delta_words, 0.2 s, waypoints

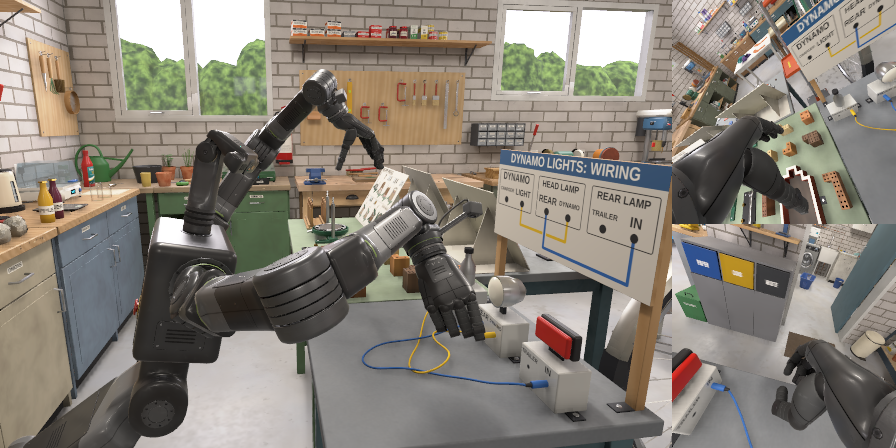R 222 327 646, 39 92 1, 1 0 -100, 8, tips 17 31 106, 18 64 107, 7 44 74, -10 41 66, -21 39 60. L 63 100 1157, 0 100 0, -94 0 -34, 96, tips 15 12 123, 21 -106 124, 4 -106 125, -13 -107 122, -28 -104 102. Base. Camera 468, 0 22 98, 100 0 0

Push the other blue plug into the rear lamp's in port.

done
